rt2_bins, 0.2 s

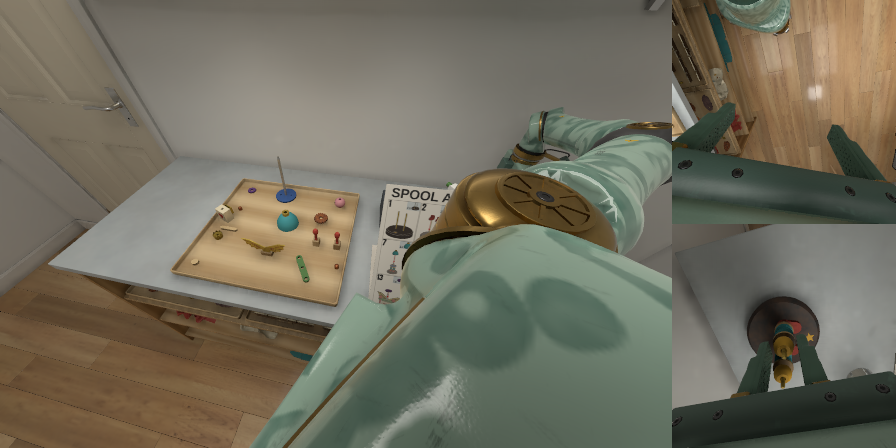R 3 -795 94, 0 1 -100, -40 91 1, 30. L 349 264 326, 0 0 -100, 0 100 0, 110. Base. Head -55 48. Camera 112 -65 550, 38 -55 -74, -82 -57 0

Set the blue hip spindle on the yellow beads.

0 129 128 140 128 128 128 185 128 128 128 128 128 128 0 128 128 128 128 128
